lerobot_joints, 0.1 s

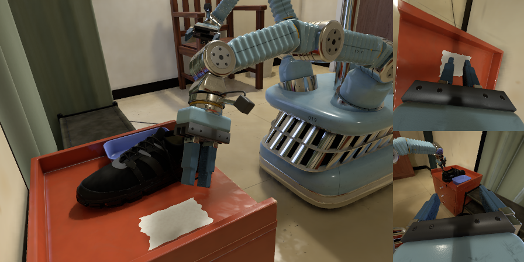R joints 19 0 -9 129 82 61 27, 482 -229 630, 66 73 -16, 74 -62 25, 94. L joints -3 66 -26 29 157 -55 101, 803 380 484, 43 44 -78, 87 3 50, 24. Torso joints 114. Camera 962 767 779, -36 -83 -43, -90 43 -8
{"right_j1.pos": 18.6, "right_j2.pos": 0.1, "right_j3.pos": -8.5, "right_j4.pos": 129.1, "right_j5.pos": 82.4, "right_j6.pos": 61.1, "right_j7.pos": 27.5, "right_grip.pos": 100, "left_j1.pos": -2.9, "left_j2.pos": 66.4, "left_j3.pos": -26.3, "left_j4.pos": 28.6, "left_j5.pos": 156.8, "left_j6.pos": -55.5, "left_j7.pos": 100.8, "left_grip.pos": 26, "t1.pos": 114.2}

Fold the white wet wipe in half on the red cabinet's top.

{"right_j1.pos": 18.6, "right_j2.pos": 0.1, "right_j3.pos": -8.5, "right_j4.pos": 129.1, "right_j5.pos": 82.4, "right_j6.pos": 61.1, "right_j7.pos": 27.5, "right_grip.pos": 100, "left_j1.pos": -0.3, "left_j2.pos": 67.7, "left_j3.pos": -17.9, "left_j4.pos": 27.3, "left_j5.pos": 148.0, "left_j6.pos": -55.6, "left_j7.pos": 103.4, "left_grip.pos": 26, "t1.pos": 114.1}
